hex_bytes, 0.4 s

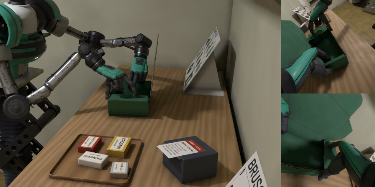R -69 457 1334, 20 97 -9, 92 -22 -31, 96, tips 15 -12 123, 23 106 124, 7 108 125, -10 40 66, -21 39 59. L -28 486 1534, -16 99 1, 3 -1 100, 11, tips 15 -30 124, 24 -55 125, 6 -56 123, -10 -43 53, -22 -42 51. Base. Camera 533, 1 32 95, 100 -2 0

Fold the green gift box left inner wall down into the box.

8008008008008008001258008008008008008007FA7F28018008008008008008007EE7F483C800800800D8D8028328017F97C97FA7FF7C57FD80A8057F4800800800800800800
